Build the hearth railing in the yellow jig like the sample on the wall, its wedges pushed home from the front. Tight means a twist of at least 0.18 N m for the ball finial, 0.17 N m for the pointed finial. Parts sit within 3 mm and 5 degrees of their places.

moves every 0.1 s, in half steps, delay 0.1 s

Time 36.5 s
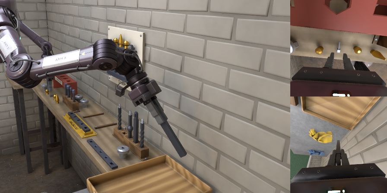C518 R517591455555578471545501589014e404558478 L341650718499600500554500416029e290528703

R490504503497496497500e487498489
R490502503497496497500e489496490
Re494498494
R493498502498498499500
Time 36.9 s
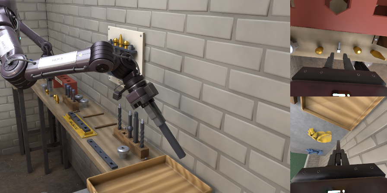C518 R516593456557577472542502591014e401558476 L341650718499600500554500416029e290528703

hold
hold
R488496511497496501500
R478498526494490504500
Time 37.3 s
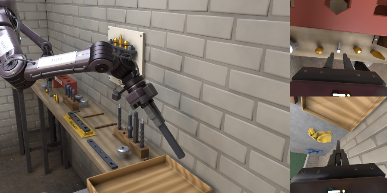C518 R516593456557577472541502591014e400558475 L341650718499600500554500416029e290528703

R462500550490480511500
R449502569486472516500
R441502581483468520500
R436504588482466521500e496504501
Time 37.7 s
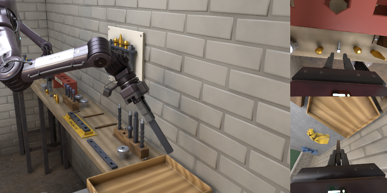C518 R507594468554580475524514596014e398560474 L341650718499600500554500416029e290528703

R435504592482462521500e499482489
R436504590483462520500e501448473
R434504590485462520500e505416461
R435506586487462521500e515404469
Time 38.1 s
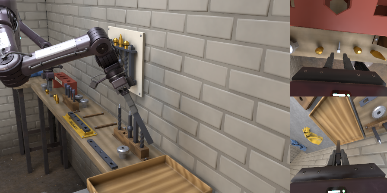C518 R493596488547585478493529596014e397555471 L341650718499600500554500416029e290528704

R445506568490470518500e518426485
R459504547492478512500e515448494
R465502541493480508500e511460498
R468500540495482509500e516466503
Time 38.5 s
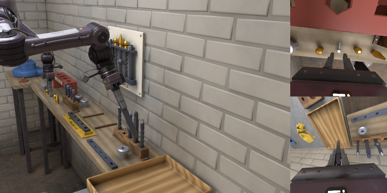C518 R483597502542589480470534589014e399539467 L341650718499600500554500416029e290528703

R470500538495482509500e520472509
R473498535496482507500e516476508
R471500537496484507500e517478506
R471500535496484507500e520480511
